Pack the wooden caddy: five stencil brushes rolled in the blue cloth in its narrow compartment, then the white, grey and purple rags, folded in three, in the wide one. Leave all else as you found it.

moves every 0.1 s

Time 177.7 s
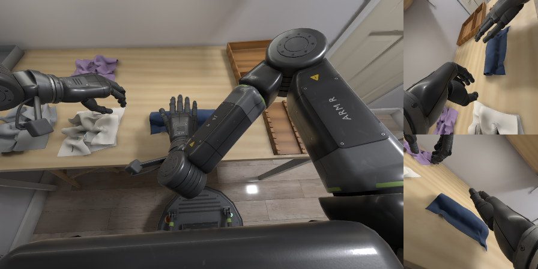C564 R485604305496591541490459591029t559602574i526642598m504651605r483641602l460621587e547550312 L436590316498598521422512439026t515474624i521433625m504433625r487432621l472431609e365553236 E497554

R501500499t496502500
R500505500l500501499
R500511500e499511500
R500517501e499516500
R500519501501500500500t501500500e500520499
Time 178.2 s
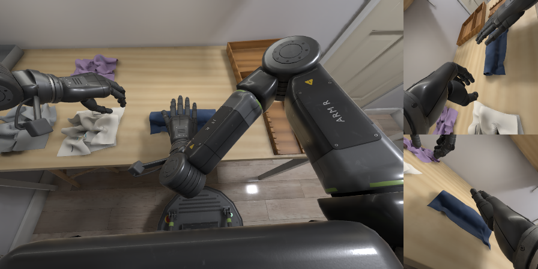C564 R484609305496591541490459591030t556604575i526643597m504653602r482645598l460623585e547553311 L436590316498598521422512439026t515474624i521433625m504433625r487432621l472431609e365553235 E497554

R500520502e500520498
R500520501502500500500t499500500e501522498
R500521501t497501500e501521498
R500520501e502522497
R500517501501499501500t499501500e502517498
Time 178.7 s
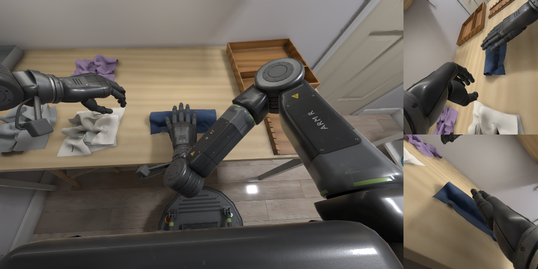C564 R484619307496590542490457590029t554604575i526643597m504653602r482645598l460623585e547563311 L436590316498598521422512439026t515474624i521433625m504433625r487432621l472431609e365553235 E497554

R501515501t501500500e501512498
R500510501
R500507500t499500500
R500503499t499500500
Rt501500500
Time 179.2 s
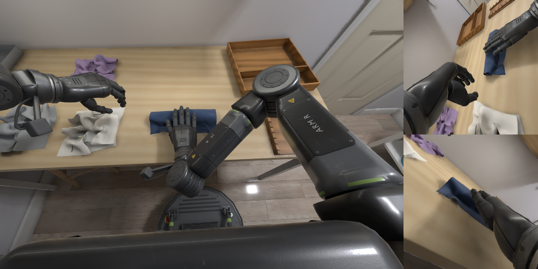C564 R484624307495590543489457590029t554604574i526643597m504653602r482645598l460623585e547567310 L436590316498598521422512439026t515474624i521433625m504433625r487432621l472431609e365553235 E497554

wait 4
R502499499
hold
hold
hold
R501501501501501500500
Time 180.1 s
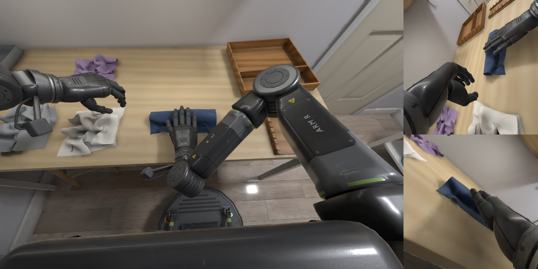C564 R484624307495590543489457589030t556604574i526643597m504653602r482645598l460623585e548567310 L436590316498598521422512439026t515474624i521433625m504433625r487432621l472431609e365553235 E497554

R500504502
R500505503
R500503504
R501501506
R501500507
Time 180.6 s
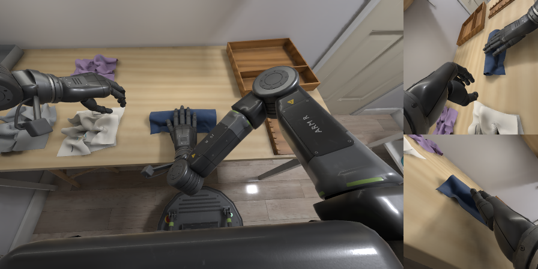C564 R484625308495590544490456589030t556604574i526643597m504653602r482645598l460623585e548567310 L436590316498598521422512439026t515474624i521433625m504433625r487432621l472431609e365553235 E497554

R500499508
R500499508
R500499507
R500499507
R500498507
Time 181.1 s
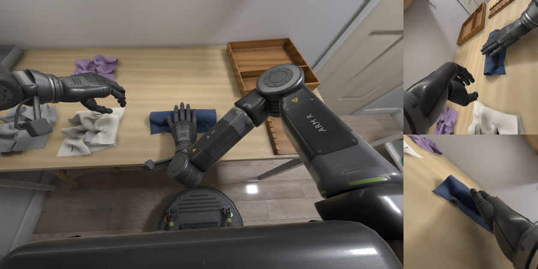C564 R483626313495590544490456589030t556604574i526643597m504653602r482645598l460623585e550566310 L436590316498598521422512439026t515474624i521433625m504433625r487432621l472431609e365553235 E497554

R501498508e501494501
R501499507
R501499507
R500499507
R500499508
